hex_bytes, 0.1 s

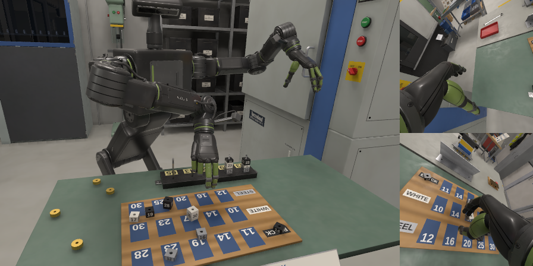R 41 380 640, 1 100 0, 6 -1 -100, 34, tips 15 22 124, 23 71 125, 7 71 125, -10 40 66, -21 39 60. L 392 144 950, 0 100 0, -72 0 70, 96, tips 15 12 123, 21 -106 124, 4 -106 125, -13 -107 122, -28 -104 102. Base. Camera 480, 1 34 94, 100 -3 0

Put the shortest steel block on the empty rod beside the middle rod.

7888F18368087FC85EA56800800800800800800800800800800800800800800800800800800800800800000800800800800800800800800800800800800800800800800800800
